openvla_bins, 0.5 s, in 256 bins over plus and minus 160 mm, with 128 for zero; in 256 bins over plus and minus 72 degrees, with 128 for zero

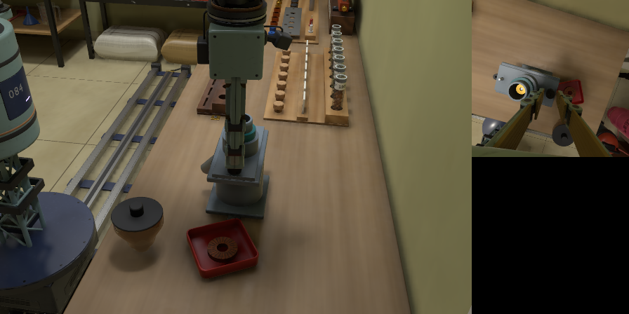R -2 -15 835, -1 82 57, 0 57 -82, 36. Camera 637, 1 -82 -57

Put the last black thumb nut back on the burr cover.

130 74 131 128 112 117 58
